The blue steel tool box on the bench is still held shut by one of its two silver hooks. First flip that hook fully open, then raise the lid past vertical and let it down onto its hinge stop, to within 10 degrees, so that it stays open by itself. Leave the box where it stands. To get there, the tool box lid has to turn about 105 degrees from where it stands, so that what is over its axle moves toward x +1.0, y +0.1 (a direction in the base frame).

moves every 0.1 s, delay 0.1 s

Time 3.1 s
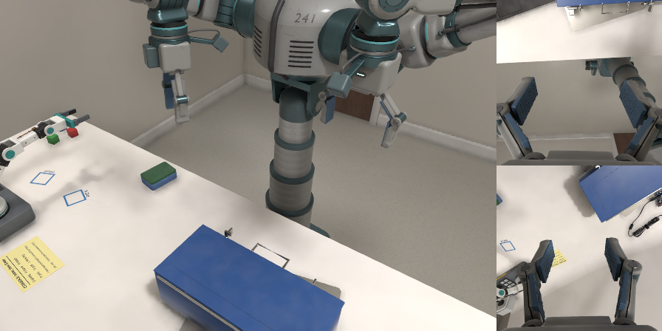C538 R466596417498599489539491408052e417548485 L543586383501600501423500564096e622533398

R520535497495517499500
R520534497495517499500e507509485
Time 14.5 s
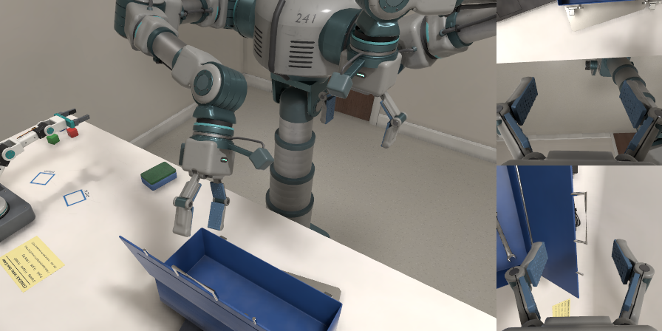C538 R482611357486580441454442432087e444560455 L543586383501600501423500564096e621532398

R512490522
R509493517
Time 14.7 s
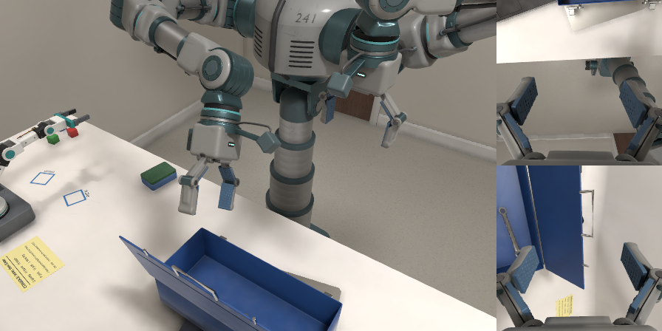C538 R484608362486580442454443432096e442557457 L544586383501600501423500564096e621532398

R507495513
R503497508
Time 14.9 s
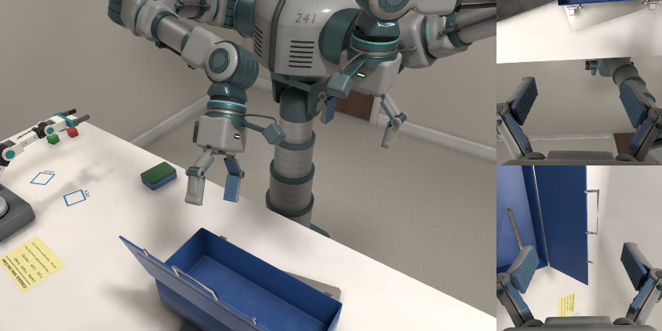C538 R487607366486580442454443432096e441555458 L544586383501600501423500564096e621532398

R500498503500500500500
hold
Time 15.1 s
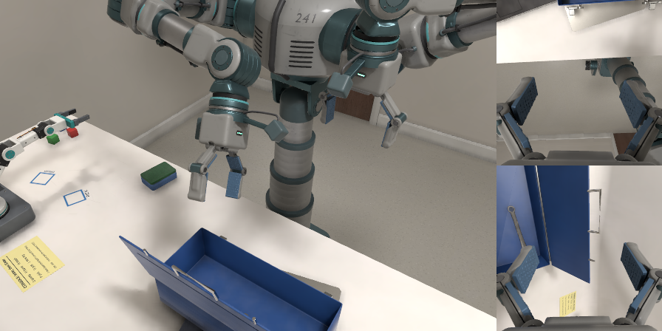C538 R487607367486580442454443432096e441555458 L544586383501600501423500564096e621532398

hold
hold
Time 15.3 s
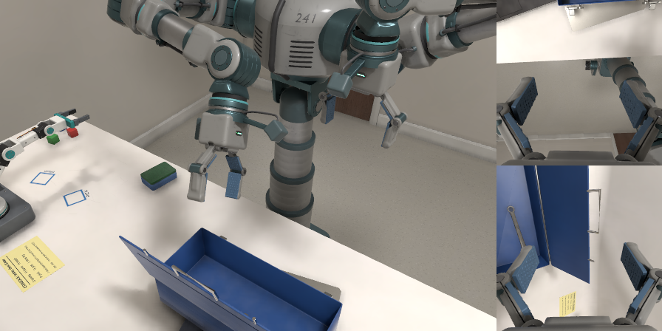C538 R487607366486580442454443432096e441555458 L544586383501600501423500564096e621532398

hold
hold
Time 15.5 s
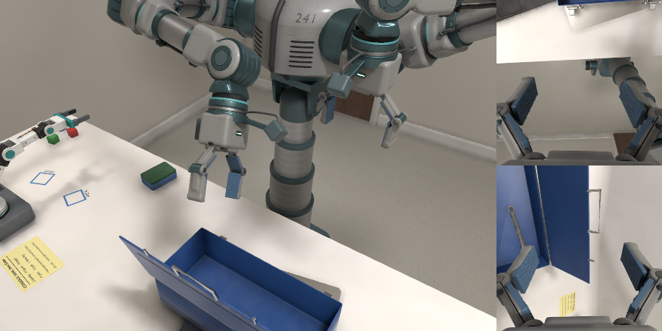C538 R487607366486580442454443432096e441555458 L544586383501600501423500564096e621532398

hold
hold
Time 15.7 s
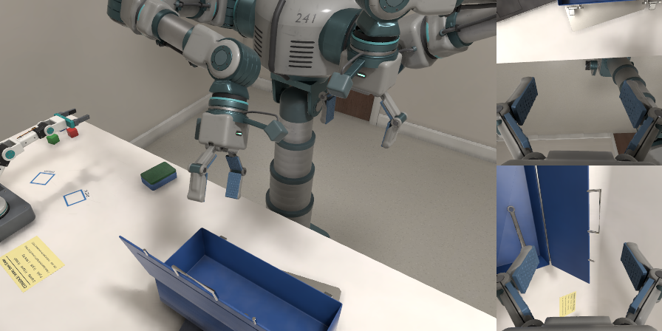C538 R487607366486580442454443432096e441555458 L544586383501600501423500564096e621532398

hold
hold
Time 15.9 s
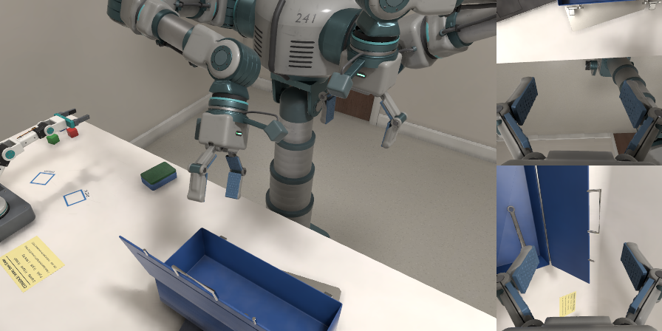C538 R487607366486580442454443432096e441555458 L544586383501600501423500564096e621532398

done
